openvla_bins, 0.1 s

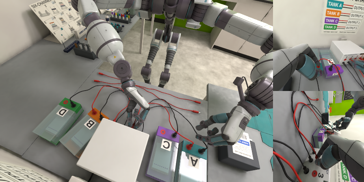R -14 155 586, -30 95 -1, 94 30 -17, 0, tips 21 46 153, 24 71 155, 9 55 79. L 255 164 510, -59 37 72, 26 -76 60, 5, tips 21 -40 153, 24 -76 155, 8 -54 93. Base. Camera 632, 4 -62 -78

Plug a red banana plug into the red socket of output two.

128 128 128 128 128 128 0 128 128 128 128 128 128 128 128 128 128 128 128 128 128 128 12 128 128 128 128 128 128 128 128 128 128 128 128
